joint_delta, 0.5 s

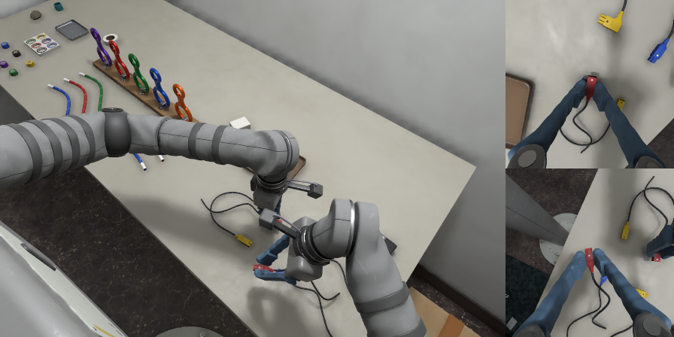R joints 32 39 -44 124 -141 116 89, 343 -85 859, -22 43 -87, 89 46 0, 13. L joints 54 14 -72 93 95 -117 31, 475 -15 790, 0 -5 -100, -98 -20 1, 13. Camera 134 -207 1525, 48 35 -81, 60 -80 1

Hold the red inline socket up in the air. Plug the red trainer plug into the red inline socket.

R588501562344531528469494 L594425499462604439566487
